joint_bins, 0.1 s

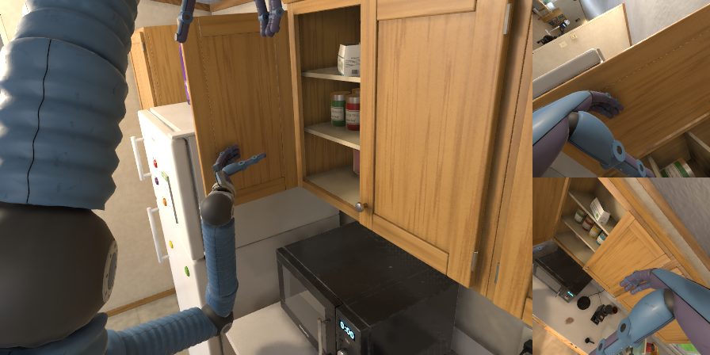R joints 165 1 -106 37 -54 111 -142, 437 43 1970, 0 0 -100, 100 0 0, 116, tips 15 -27 139, 23 111 142, 6 111 142, -11 111 137. L joints 60 24 -7 127 -39 -93 112, 620 461 1634, 91 26 32, 27 -96 2, 112, tips 15 22 141, 23 -105 143, 6 -105 142, -10 -106 138. Torso joints 470. Camera 224 -522 1964, 39 85 -36, 89 -44 -9

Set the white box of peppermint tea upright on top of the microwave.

128 128 128 128 128 128 128 255 128 128 128 128 128 128 128 128 128 128 128 128 133 127 126 126 132 127 126 246 128 128 128 128 128 128 128 128 128 128 128 128 128
